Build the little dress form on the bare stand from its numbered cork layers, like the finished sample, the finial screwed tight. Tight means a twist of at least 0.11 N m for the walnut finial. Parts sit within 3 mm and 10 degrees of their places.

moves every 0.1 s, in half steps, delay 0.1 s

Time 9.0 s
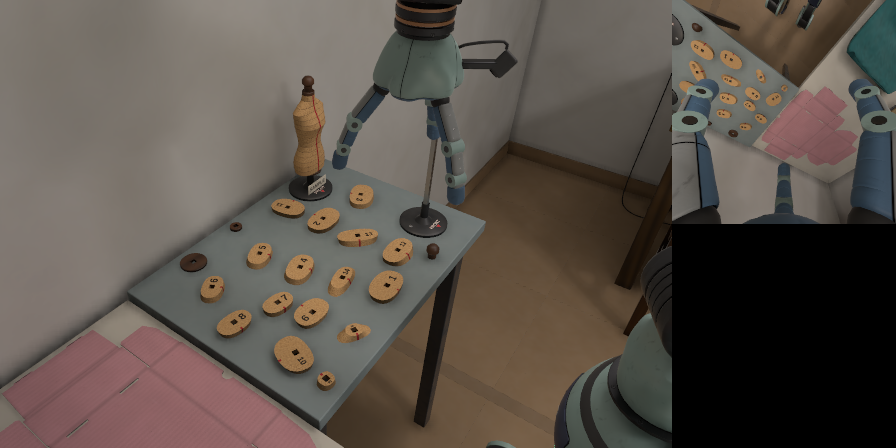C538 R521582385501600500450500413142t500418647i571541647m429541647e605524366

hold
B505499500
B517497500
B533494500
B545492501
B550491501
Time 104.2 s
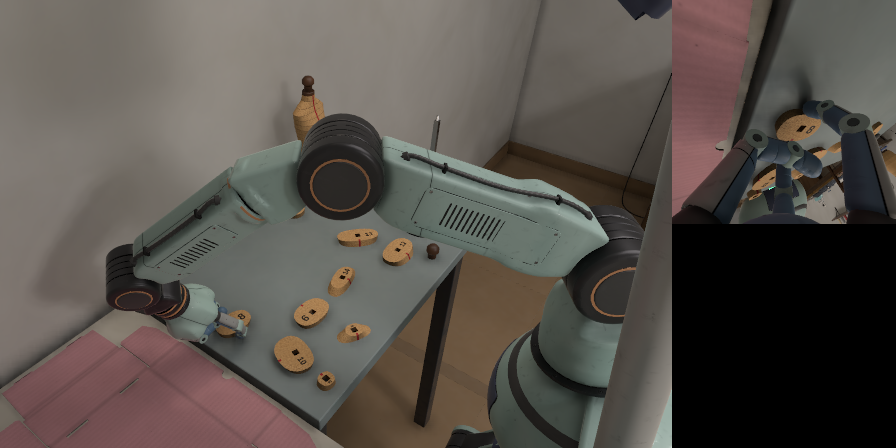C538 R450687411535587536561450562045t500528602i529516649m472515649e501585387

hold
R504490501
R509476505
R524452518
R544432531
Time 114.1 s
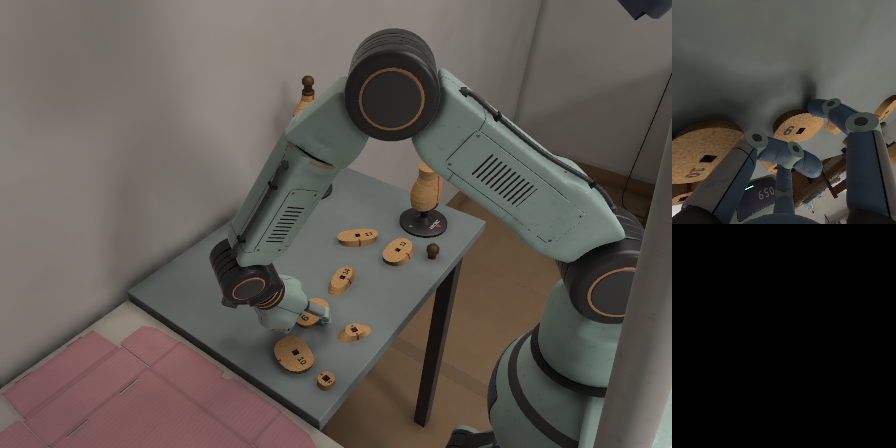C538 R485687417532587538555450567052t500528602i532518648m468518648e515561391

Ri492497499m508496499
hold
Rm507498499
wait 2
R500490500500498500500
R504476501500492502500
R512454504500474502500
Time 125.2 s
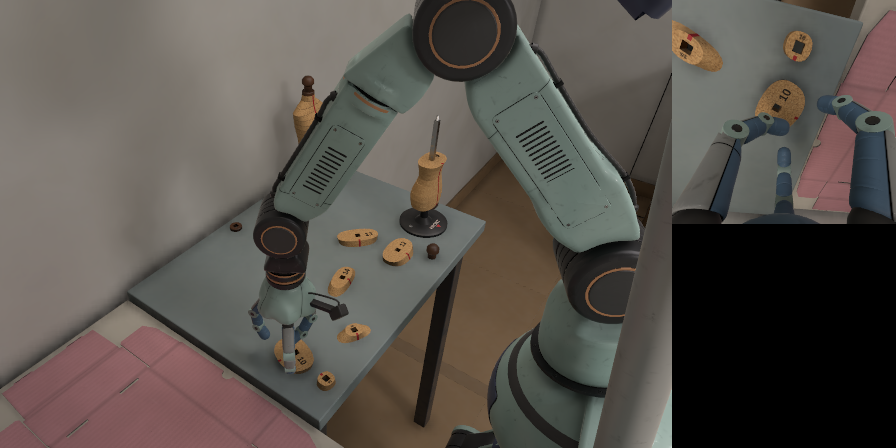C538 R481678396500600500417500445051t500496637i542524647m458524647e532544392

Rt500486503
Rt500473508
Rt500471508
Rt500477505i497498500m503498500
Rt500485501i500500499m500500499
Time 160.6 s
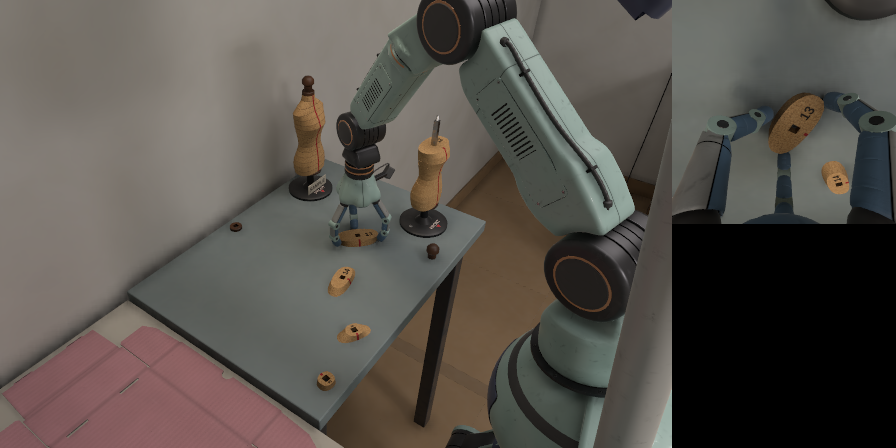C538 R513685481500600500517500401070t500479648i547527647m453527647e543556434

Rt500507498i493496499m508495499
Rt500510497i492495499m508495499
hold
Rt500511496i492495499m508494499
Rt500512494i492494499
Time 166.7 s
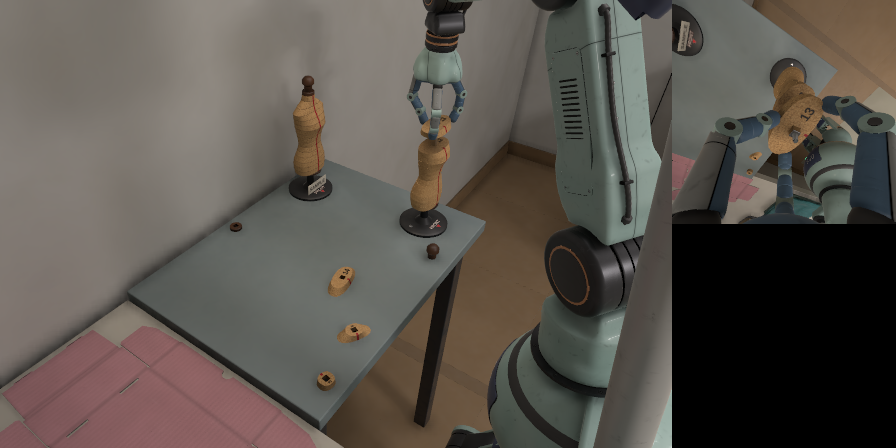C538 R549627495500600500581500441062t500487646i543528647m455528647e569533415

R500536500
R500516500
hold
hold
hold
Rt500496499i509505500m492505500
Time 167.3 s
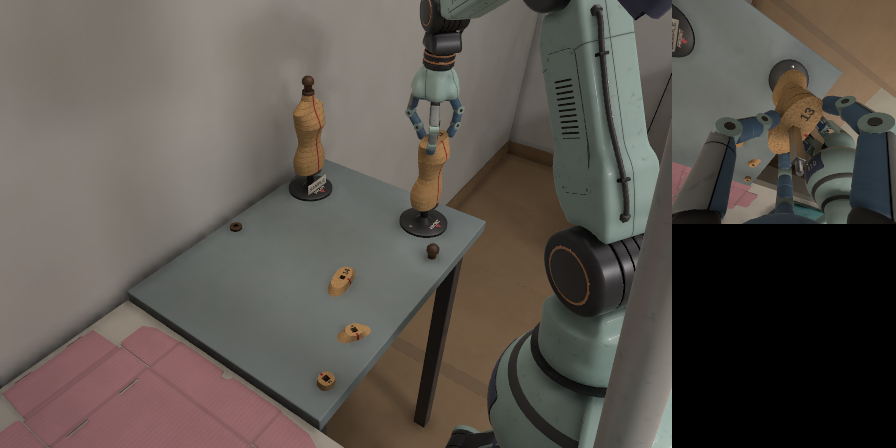C538 R549634495500600500581500441062t500487646i543528647m455528647e568534418

hold
Rt500496499m491505499
Rt500496498i506504499m495503499
Rt500494500i503500500m498500500
Rt500492501i501499500m500499500
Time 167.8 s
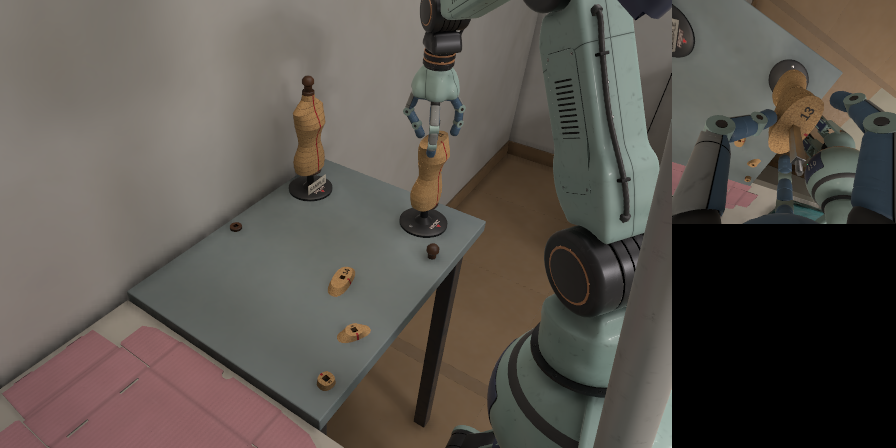C538 R549634495500600500581500441080t500482644i553533647m446533646e568534418

Rt500490502i500498500
Rt500490502
Rt500490501i500499500m501499500
Rt500491501i500499500
hold
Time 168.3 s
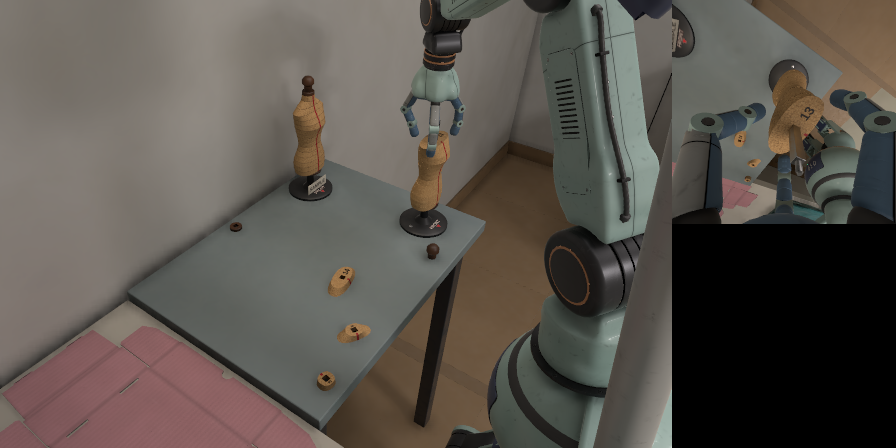C538 R549634495500600500581500441088t500467647i553531647m447531646e568534418

hold
R500484500t500499500i496497500m506496501
R494468501498496500500i490494500m511493501
R461462506498472498500i490494500m511493500
R424470505499446496500i490494500m510494500
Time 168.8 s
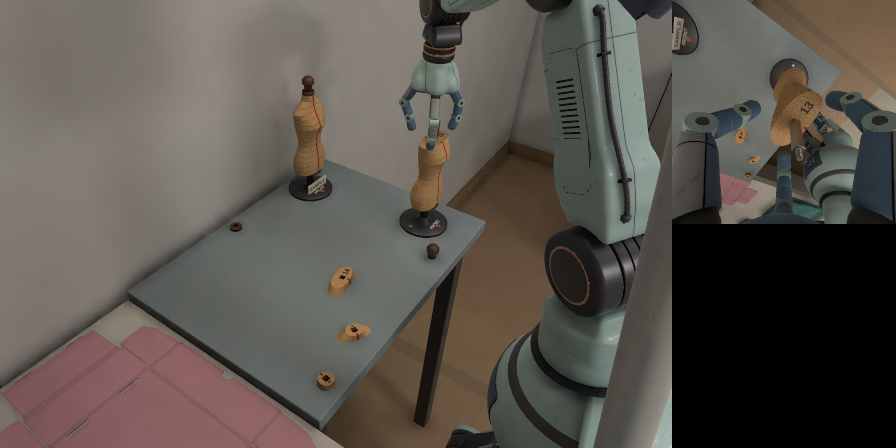C538 R548629495500600500583500445081t500463647i548528647m454527647e568534417

R411500476499432496500i490494500m510494500
R416530443498426498500i490494500m510494500
R431554423500428500500t500503499i496498499m504498499
R446572417500436502500t500513496i485492496m515491495
R452582414497440504500t500503499i496498499m504498499
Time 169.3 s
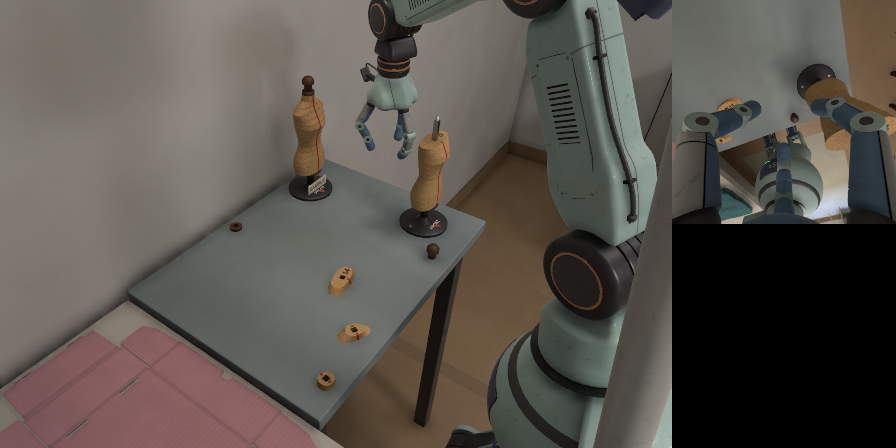C538 R527636483503600500600497506061t500464646i536520646m466520646e562535414

R452584414497442504500t500496501i498499501m500500501
R450582416500440502500
R448582413500438502500i502501501
R448580415500440502500
R450582418498440502500
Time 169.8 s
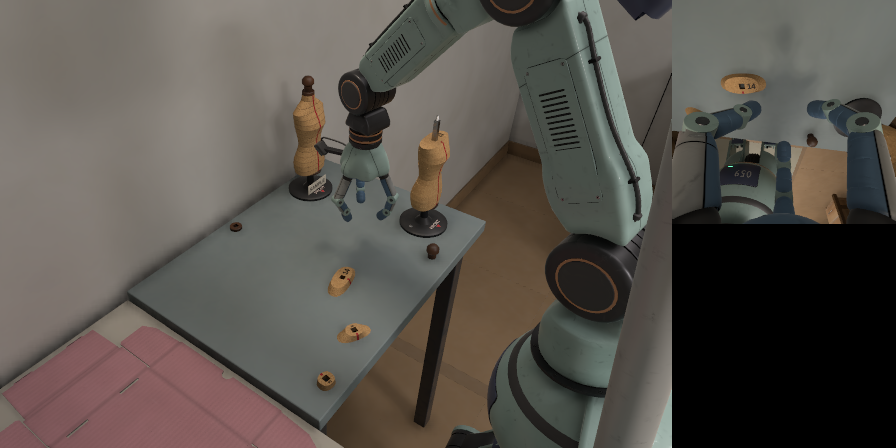C538 R513658459502600501580498559057t500463647i532519647m468518647e555536411

R451580420497442504500
R458570429497448504500
R470552447498462502500
R480532469498478502500
R490514484500490502500
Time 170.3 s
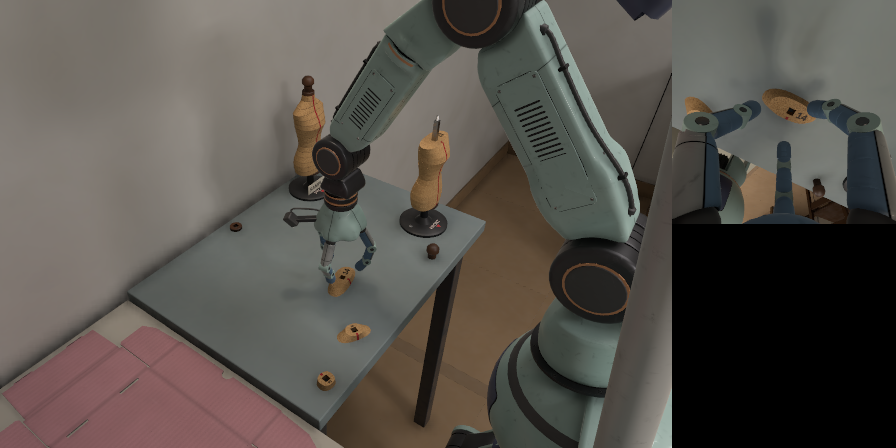C538 R503676441501600500545500589058t500463647i532519647m468518647e543542411

hold
R500500500
hold
R500502502
R500514500
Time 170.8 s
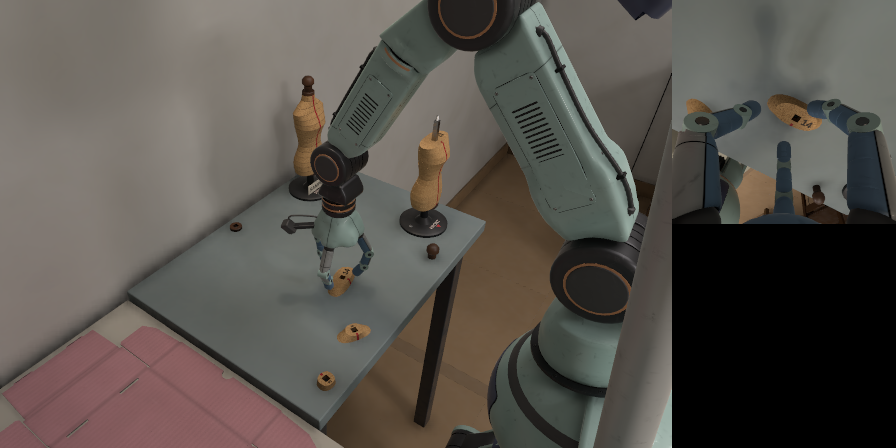C538 R502678440500600500543500590058t500463647i532519647m468518647e541543411

R502530500
R500534500
R500532500
R500518500
hold
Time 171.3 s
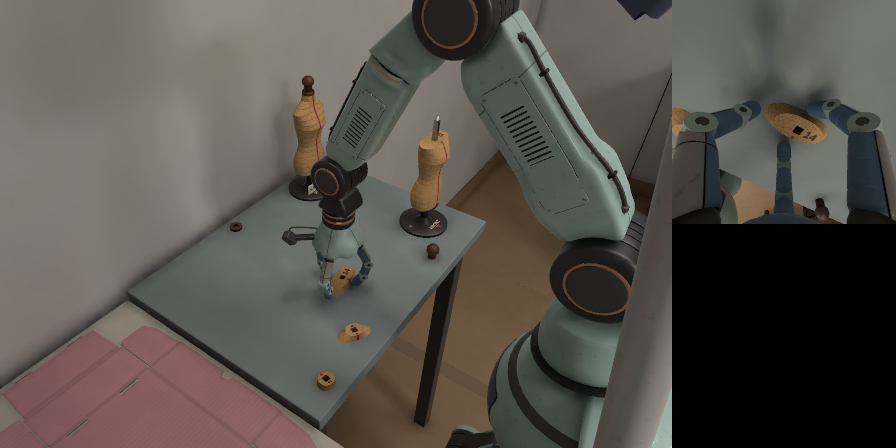C538 R502685440500600500543500590058t500463647i532519647m468518647e538546413

hold
Ri495497500m506497500
Ri496498501m504498501
Ri496498501m504498501
Ri496498501m504498501
Ri496498501m504498501
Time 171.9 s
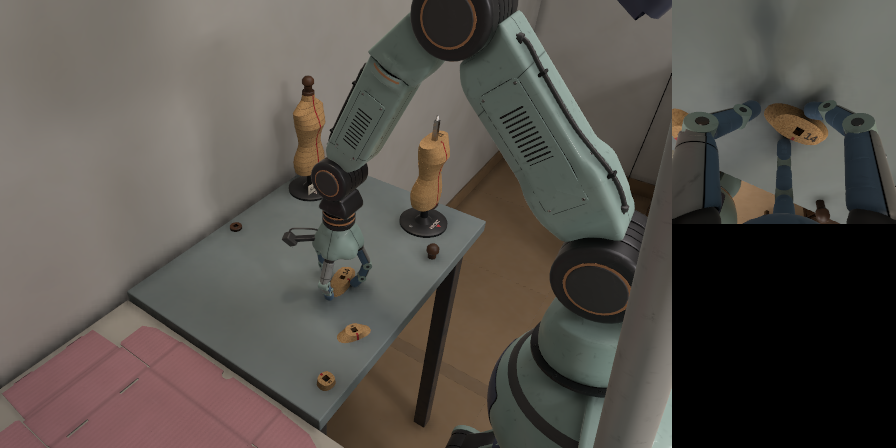C538 R502685440500600500543500590052t500463647i529517647m472517647e537547414

Ri496498501m504498501
Ri496497501m504497501
Ri496497500m505497500
Ri495497500m505497500
Rm506497500
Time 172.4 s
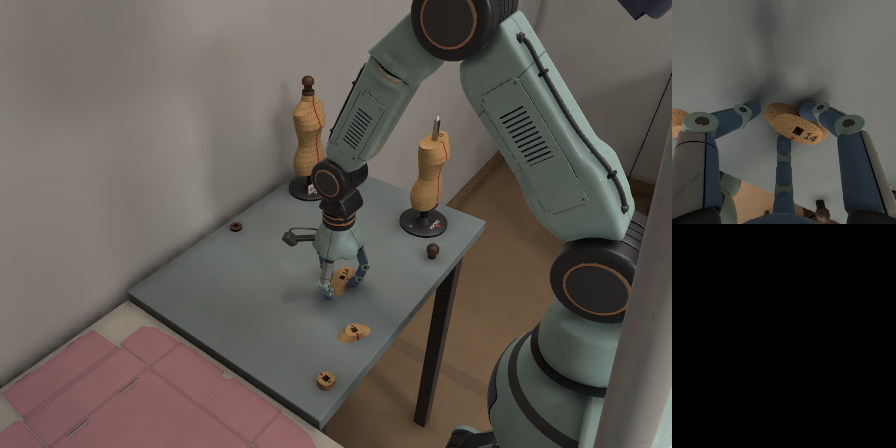C538 R502685440500600500543500590045t500463647i524514649m476513649e537547414

Ri495499500m506497499
Ri495499500m508498499
R500500500
R502492500
R506482503498502500500m507499498
R521460509500504500500
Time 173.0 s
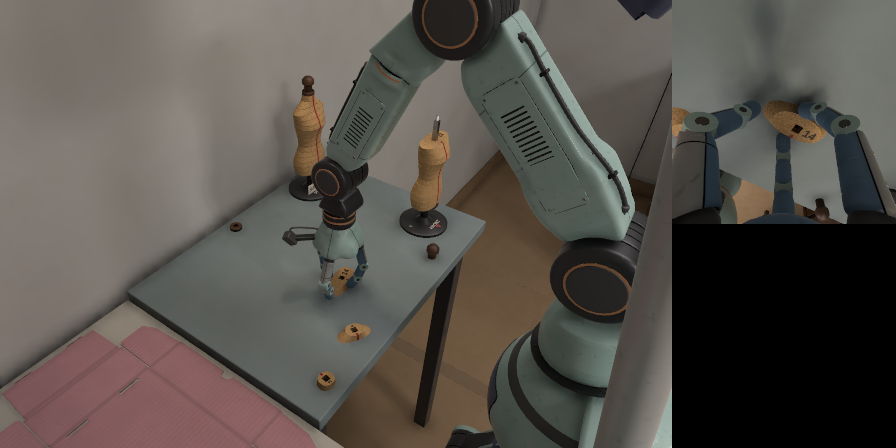C538 R502684440500600500543500590043t500463647i525513650m478511650e538546413

R536440518500504500500
R551420526500506500500
R560408531500508498500
R564404532502508498500
R564404534502508498500
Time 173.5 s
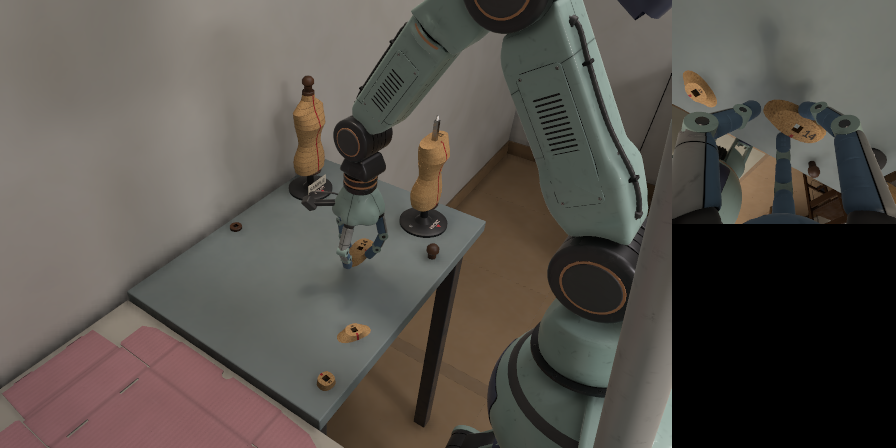C538 R513666445500600500548500588043t500463647i525513651m479511650e553536407

R566404534501510496500
R567404536501510496500
R567406538501508496500
R569406541501508496500
R570410547500508498500
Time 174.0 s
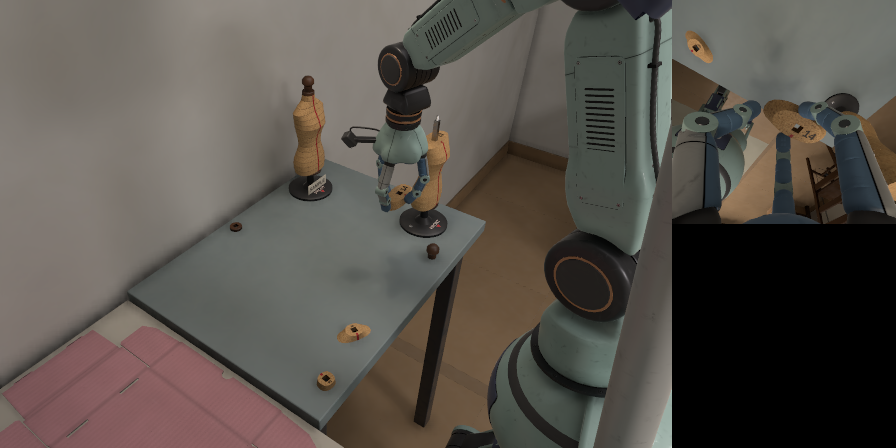C538 R530640455500600501555499584043t500463647i525513651m479511650e570527395

R569414553500508498500
R570420561500506498500
R566430569500504498500
R559444576498502498500
R549460578
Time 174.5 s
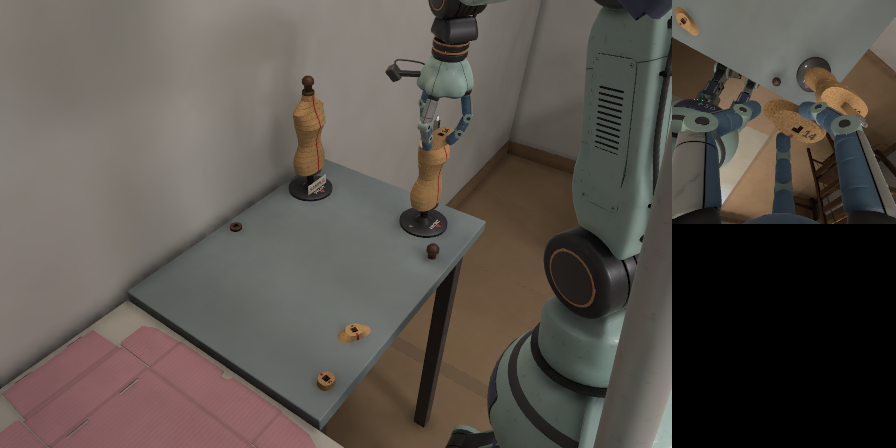C538 R549617470500600501560499580043t500463647i525513651m479511650e575525391

R531480565498500500500
R515494545
R505500521
hold
hold
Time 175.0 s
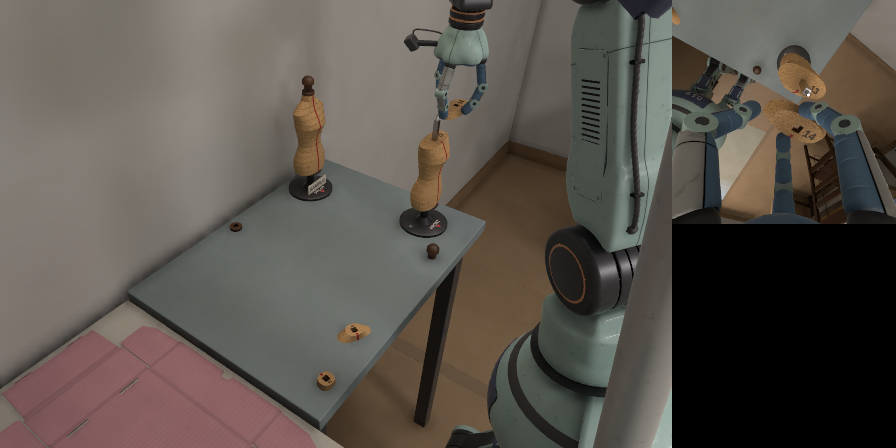C538 R556612485500600499560501580043t500463647i525513651m479511650e573528402

R487504508500498500500
R473508518500496500500
R466514521500494500500
R469518520502494500500
R482524511
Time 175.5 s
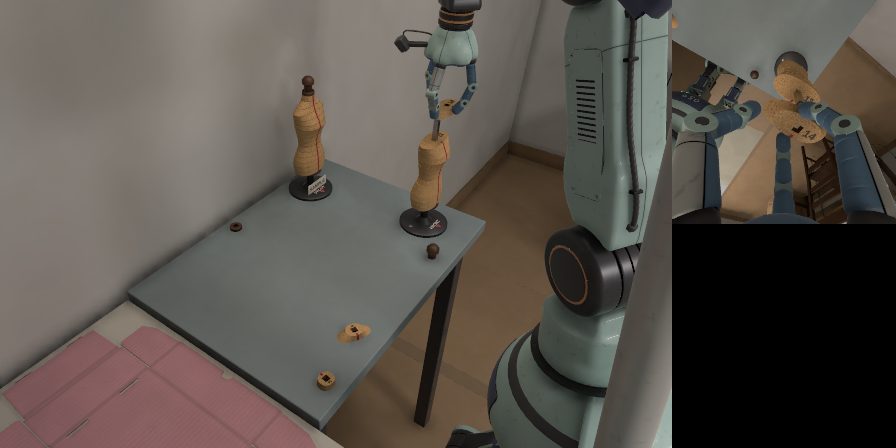C538 R552613488500600500557500582043t500463647i525513651m479511650e572529406

R493524503
R500526500500500500500
R502528500
R500540500
R500550500
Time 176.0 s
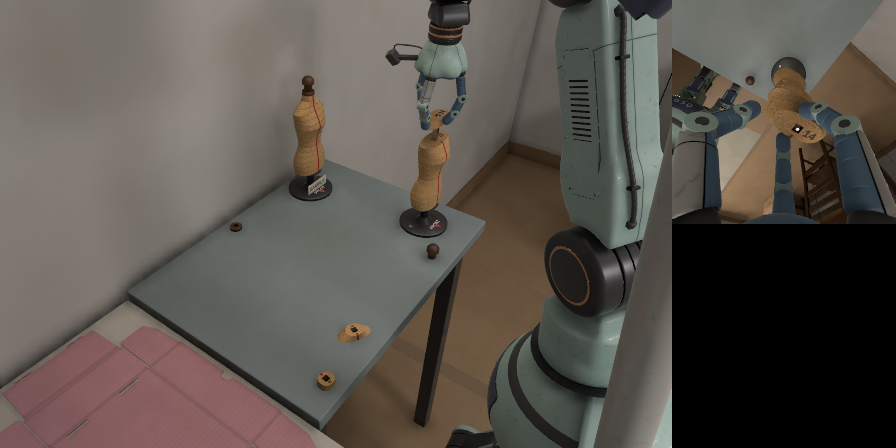C538 R549620489500600500556500583043t500463647i525513651m479511650e570530409

R500544500
R500530500
R500514500
hold
hold
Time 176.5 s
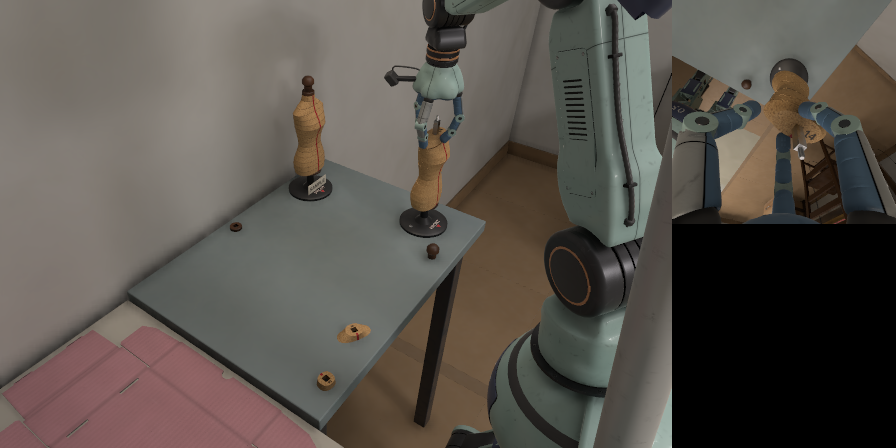C538 R549630489500600500556500583043t500463647i525513651m479511650e569532412

Ri495499499m505500499
Ri498500500m502500500
Rt500499500i501501500m499501500
Rt500496500i503502500m497502500
Rt500494500i505503499m496503499
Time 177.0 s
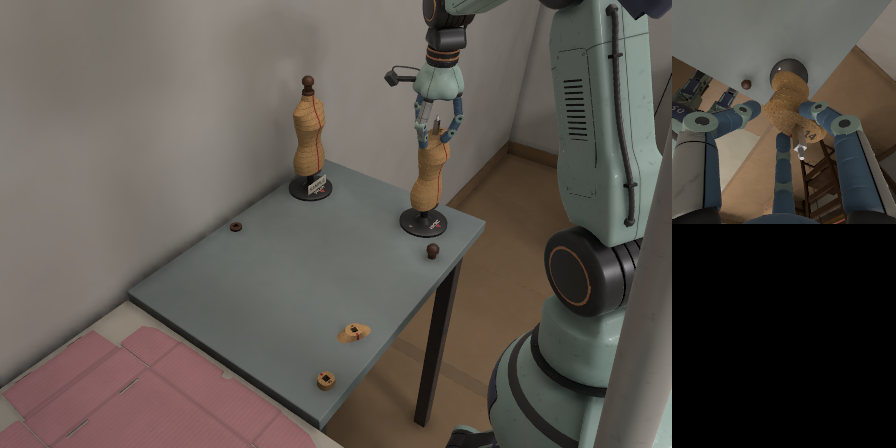C538 R549630489500600500556500583044t500463647i525513651m478512650e569532412

Ri510507497m487508497
R500502500t500501500i506505497m491506497
Rt500505500i502502497m495504498
Rt500507500m500501499
Ri498499499m501499500
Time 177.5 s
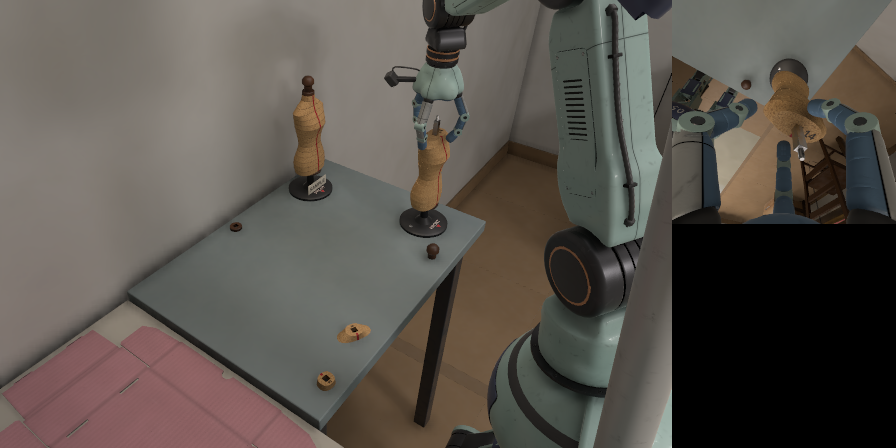C538 R549630489500600500556500583060t500460647i533519648m468518647e569532412

hold
Rm501499500
Ri499500500
R500496500t500501500m502499500
R500484500t500505499i493496498m507496498
R495472493t500501500i499499500m502499500
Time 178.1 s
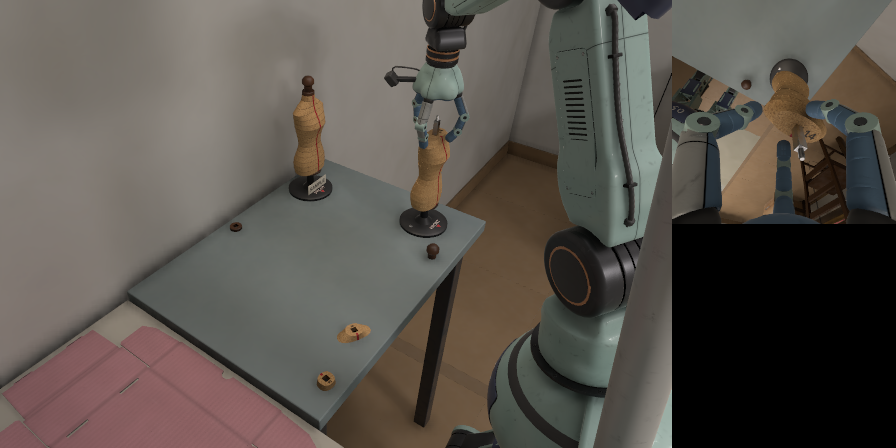C538 R549630489500600500556500583054t500465647i531518647m469517647e569532412

R475468466500504500500i499500500
R453476434502508498500
R442502412502514498500m499501500
R438528402500518500500
R446552405498520502500
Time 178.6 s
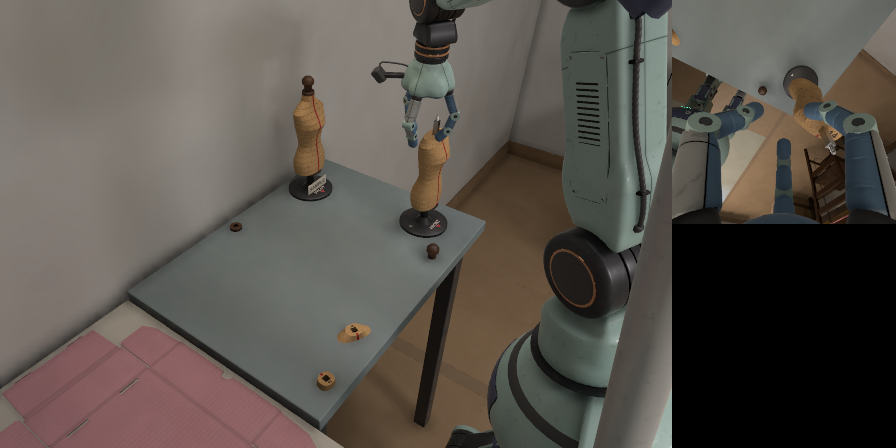C538 R541625476501600502561498579050t500466647i528517646m472516647e570528401

R451566408498520502500
R455574410498518502500
R455576412498518502500
R455574412498518502500
R455572412500516502500
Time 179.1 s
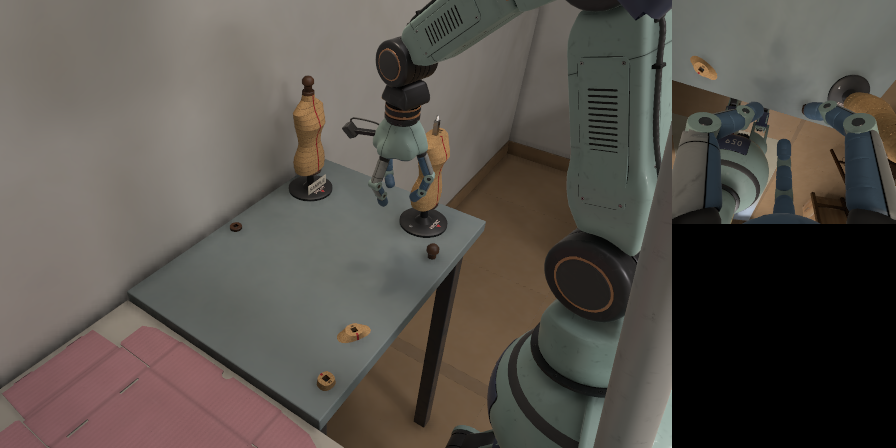C538 R527642451502600501575498567050t500466647i528517646m471517647e569527395

R453574412499518504500
R451574410497518504500
R451572412498516502500
R451574412498518502500
R454570416497516504500
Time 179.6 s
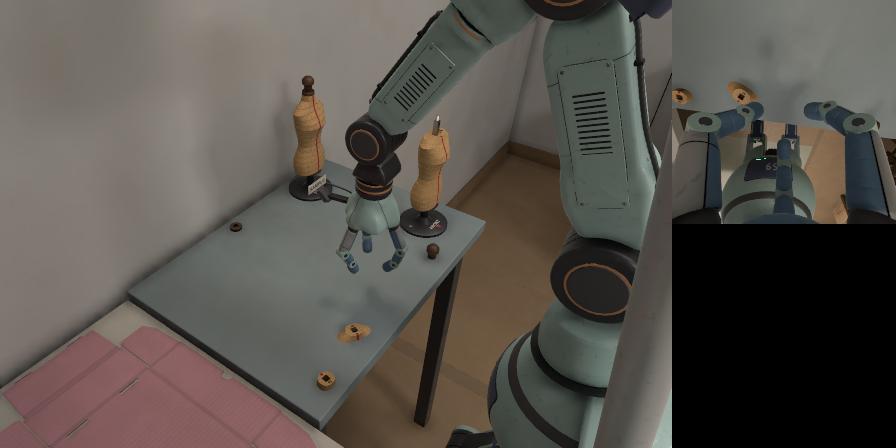C538 R515662426501600501584498554050t500466647i528517646m471517647e559530397

R459564425497514504500
R472548445498512502500
R483530467
R492514485500504502500
R497504495500502502500
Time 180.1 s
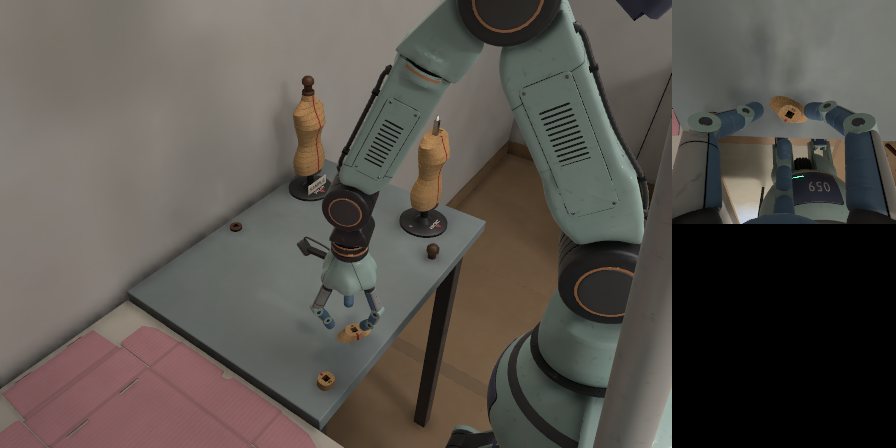C538 R506677409501600500590499544051t500466647i528517646m471517647e544537397

hold
hold
R500516502
R500532502
R500536500
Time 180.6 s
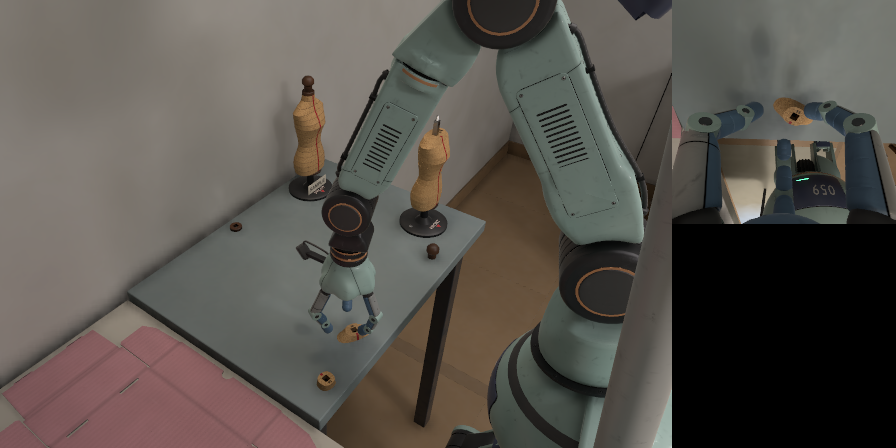C538 R505678409500600500590500543051t500466647i528517646m471517647e543538398

R500530500
R502518500
hold
R500500500
hold
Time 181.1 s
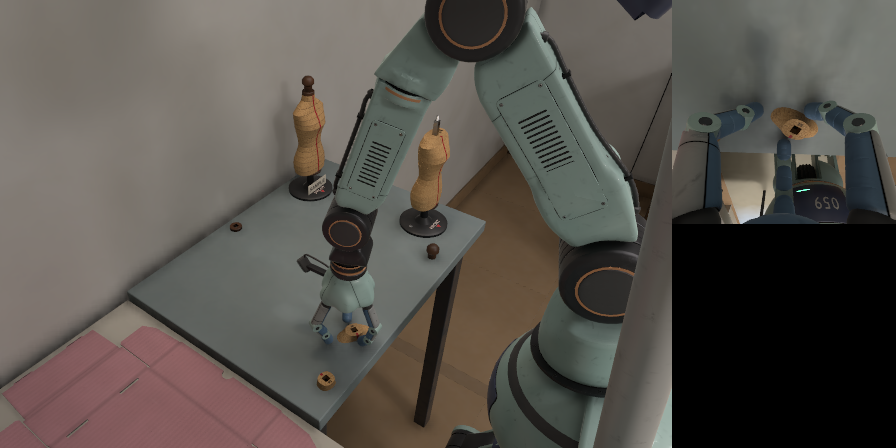C538 R505685409500600500590500543051t500466647i528517646m471517647e537541399

Ri496497501m505497501
Rm504498501
Ri496497501m504498501
Ri496498501m504498501
Ri496498501m504498501
Ri496498501m504497501
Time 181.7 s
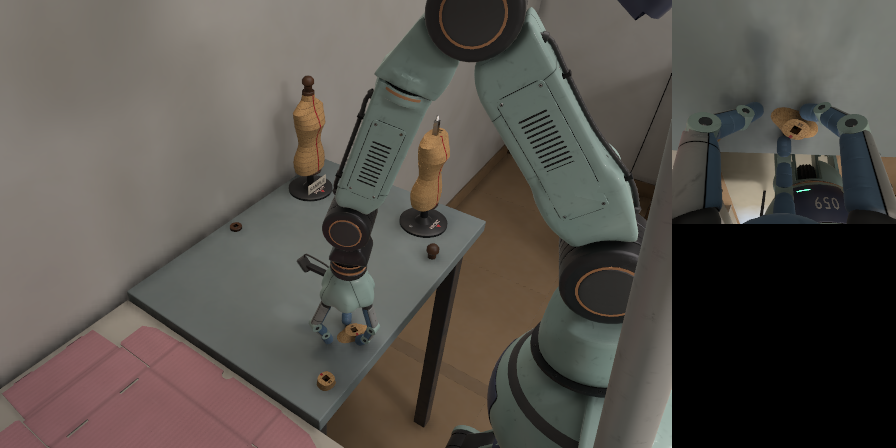C538 R505685409500600500590500543044t500466647i524514648m476514648e537541399

Ri496497501m505497500
Ri495497500m505497500
Ri495497500m506497499
Ri494497499m506497499
Ri493498499m508498499
Rm507499499
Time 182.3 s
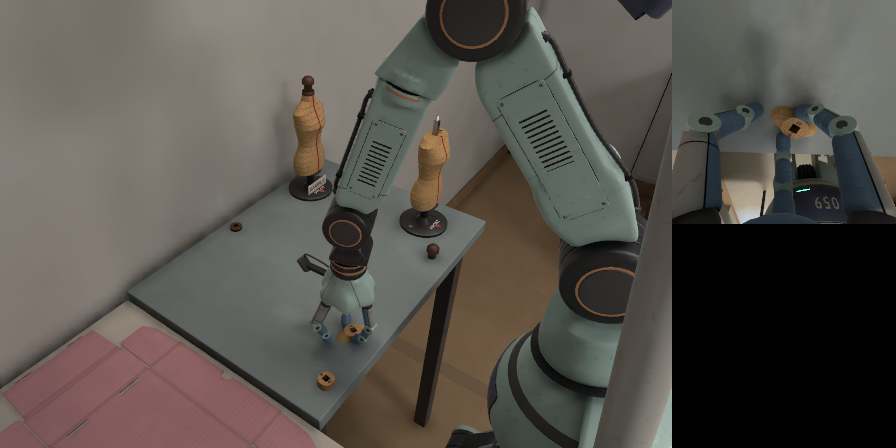C538 R505685409500600500590500543037t500466647i521510650m480510649e537541399

hold
R500500500
R502492502
R505480507
R515458520500496500500
R525438536500492500500
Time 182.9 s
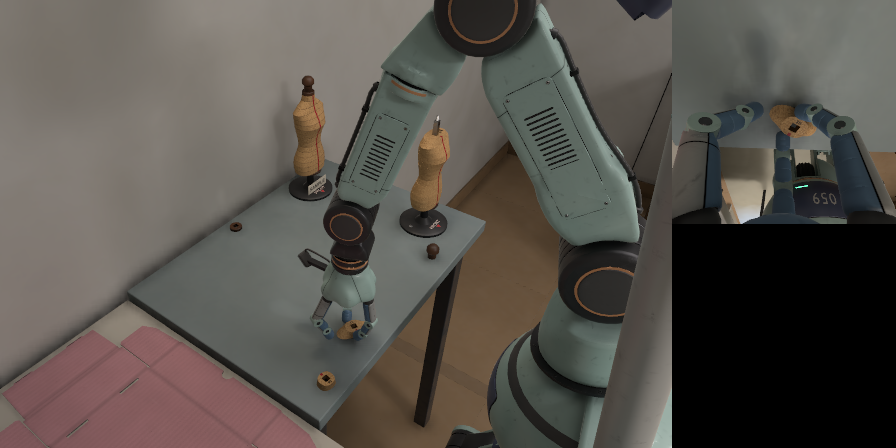C538 R506681410500600500590500543037t500466647i521510650m480510650e540540399

R537422552500490498500
R545412563500490498500
R550412570500488498500
R555414577500486498500
R557420579500486498500
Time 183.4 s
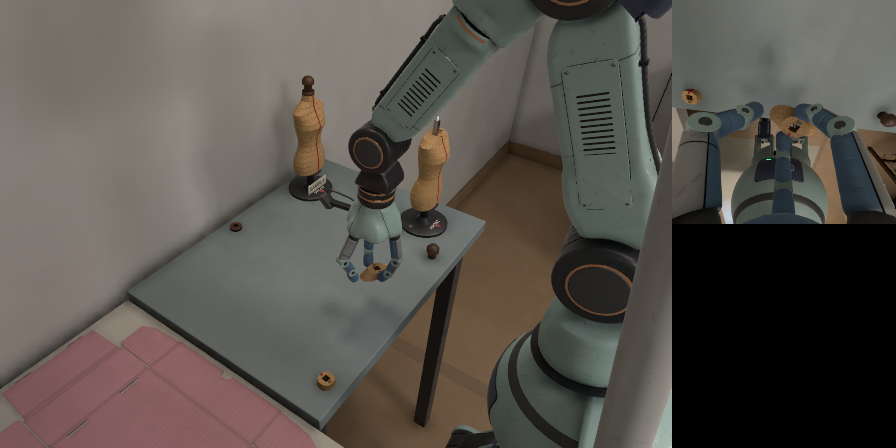C538 R517659426500600500585500552037t500466647i521510650m480510650e561529396

R558420582502488498500
R556424581503488496500
R556424583503486496500
R556424583503486496500
R560424584501486496500
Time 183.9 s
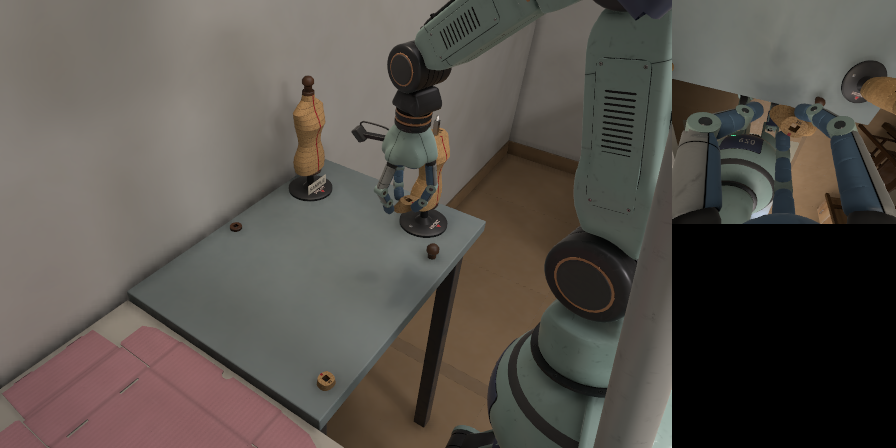C538 R533637448500600500578500562037t500466647i521510650m480510650e574525390

R558426582501486496500
R558426586503486496500
R558426588502486498500
R555432589500484498500
R547450592500484498500
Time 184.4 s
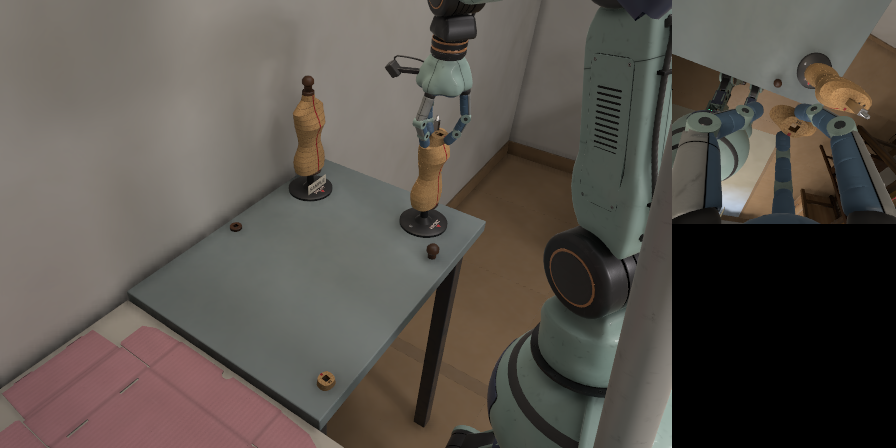C538 R548617471500600501569500572037t500466647i521510650m480510650e574525391

R539468593500484498500
R523488574500486498500
R509504548500490500500
R503506523
R501502506
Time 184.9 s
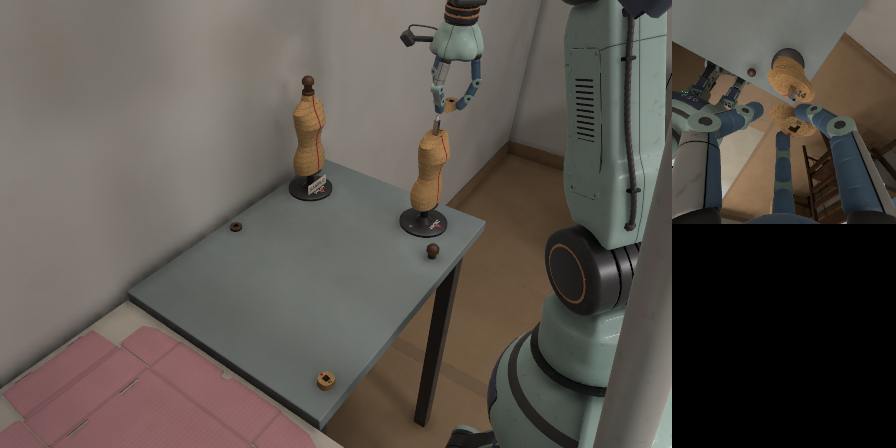C538 R555612490500600499560501580037t500466647i521510650m480510650e572529406

hold
hold
R484506500500498498500
R470514499
R472522500500498500500
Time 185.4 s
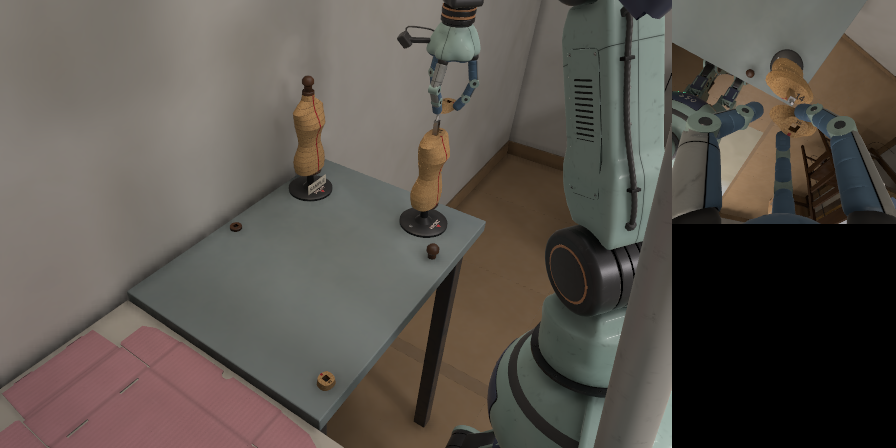C538 R553613490500600500559500581037t500466647i521510650m480510650e572529407

R484526502
R492528501500498500500
R498528500
R500534500
R500540500
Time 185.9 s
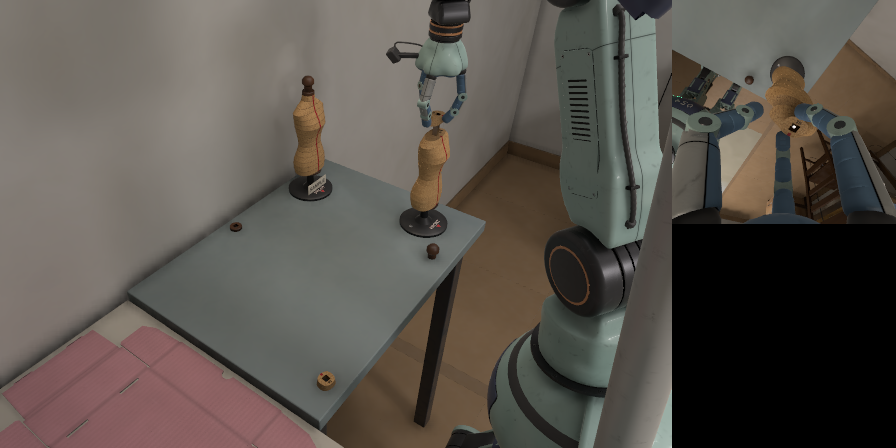C538 R550620490501600500558500582037t500466647i521510650m480510650e570530409

R500536500
R500530500
R500516500
hold
hold
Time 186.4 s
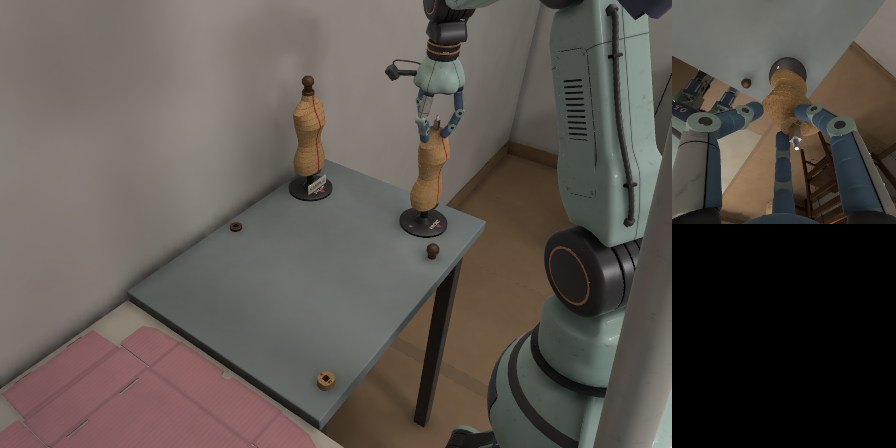C538 R550628490501600500558500582037t500466647i521510650m480510650e569532412

Ri495499499m505499499
Ri498500500m502500500
Rt500499500i501501500m499501500
Rt500496500i503502499m497502499
Rt500494500i504503499m496503499
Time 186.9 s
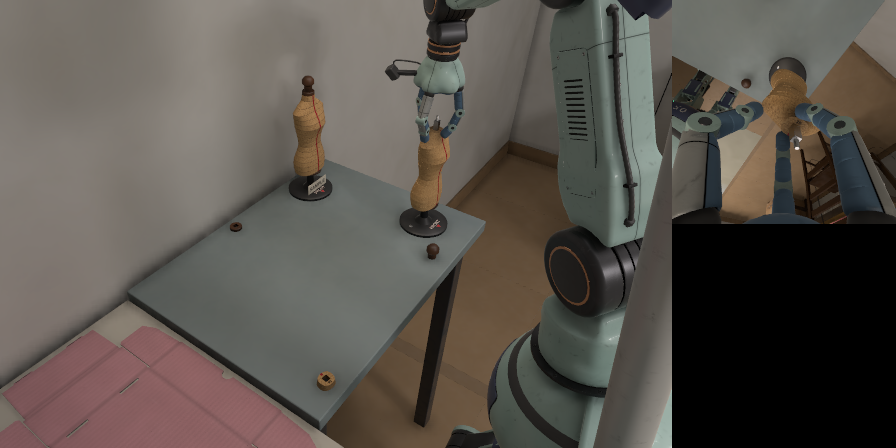C538 R550627490501600500558500582039t500466647i522511651m479511651e569531412

Rt500496500i511507497m489507497
Rt500501500i507505497m493505497
Rt500506500i503503498m496503498
Rt500508500m501501499
Ri498500500m502500500
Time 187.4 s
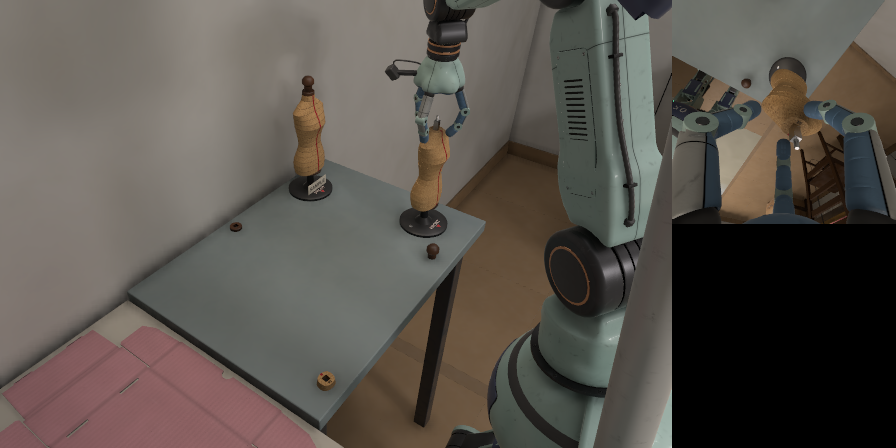C538 R550627490501600500558500582052t500465647i529516647m471516647e569531412

hold
Ri499499499
hold
R500496500i499499499m501499499
R500482500
R497470493500498500500i499500500
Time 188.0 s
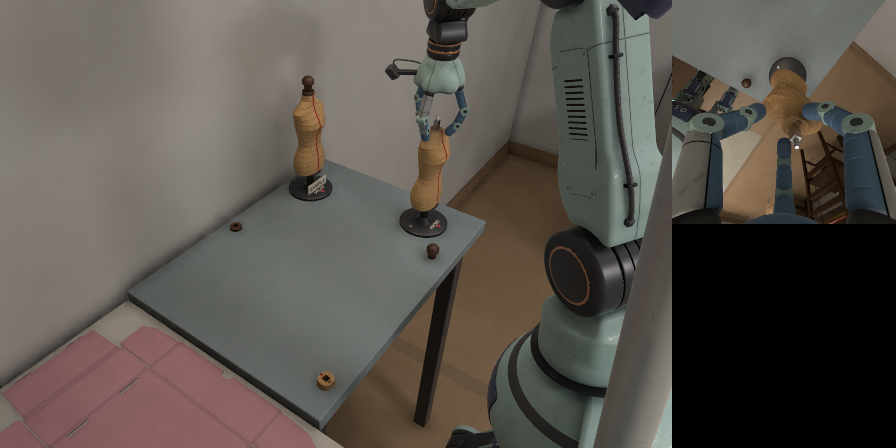C538 R550627490501600500558500582046t500469647i527515646m473516647e569531411

R474476458500488500500
R449492422502478500500
R438518400502470500500
R439544396500468500500
R443558396498466500500
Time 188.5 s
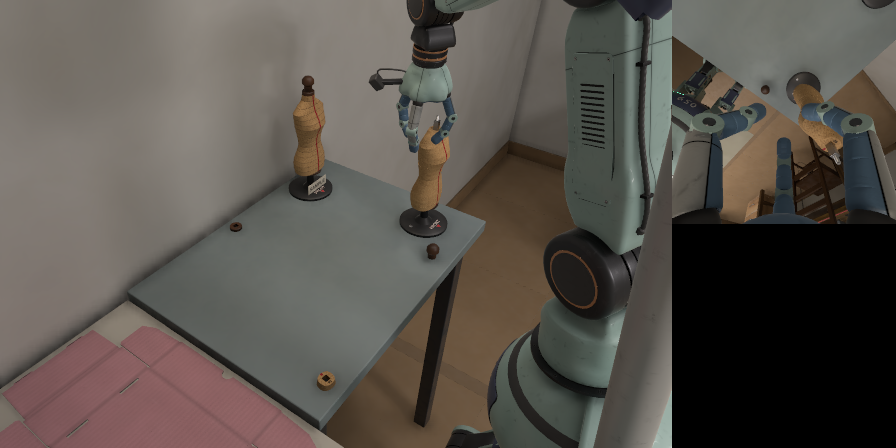C538 R539626472501600502542498591045t500469647i526515646m474515646e571528400

R447562399498466502500
R447560397498468502500
R447560395498468502500
R447562393498468502500
R447562393498468502500
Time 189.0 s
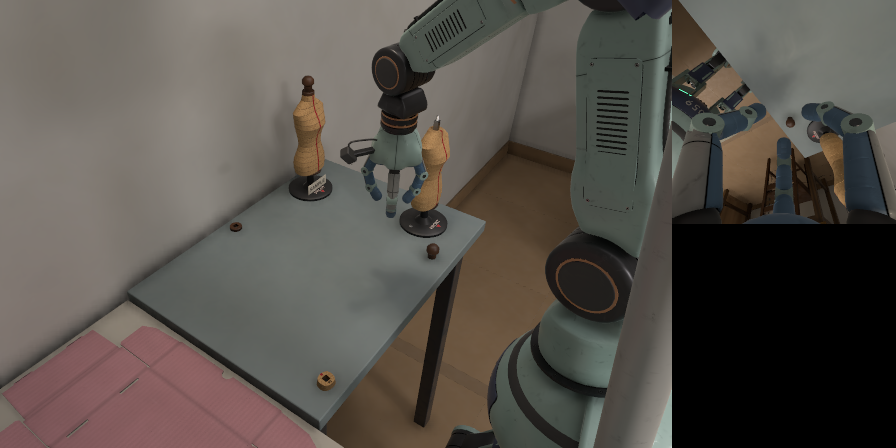C538 R525642444501600502512498599045t500469647i526515646m474515646e571526392

R445562393498466502500
R447562395498466502500
R447562395496468501500
R447562393496468501500
R447562395498468502500
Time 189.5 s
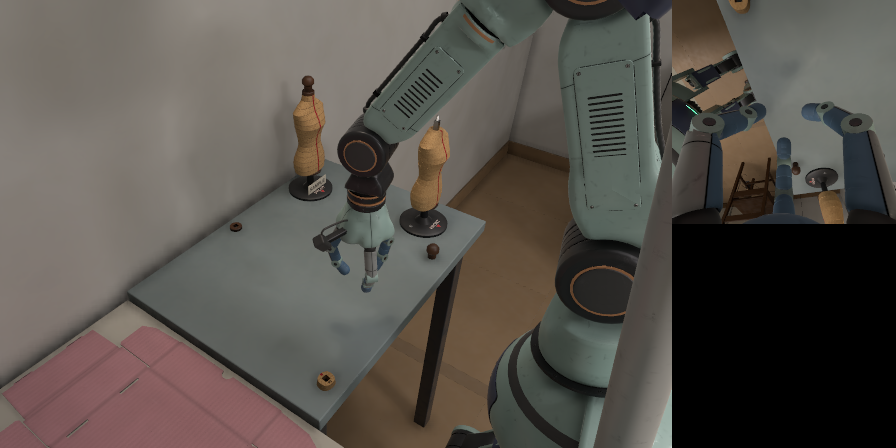C538 R511659415501600501481499598045t500469647i526515646m474515646e563528393

R447564393498468502500
R450562399498470502500
R455560408498470502500
R468546432496478501500
R482530459496488501500
